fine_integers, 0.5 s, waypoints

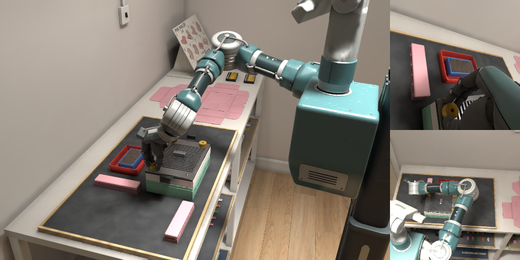R 511 39 112, 1 1 -100, 89 -47 1, 18, tips 14 28 124, 25 59 125, 7 62 126, -10 43 56, -22 42 51. Base. Camera 20 855 743, 35 -81 -48, -91 -41 2
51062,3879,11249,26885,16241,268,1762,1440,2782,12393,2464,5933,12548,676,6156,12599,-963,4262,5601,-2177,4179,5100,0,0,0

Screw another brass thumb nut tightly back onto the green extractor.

50870,3857,11515,21900,22525,18,2251,1487,2482,12420,2497,6120,12581,653,6312,12623,-972,4284,5586,-2117,4101,5151,-9,-3,1
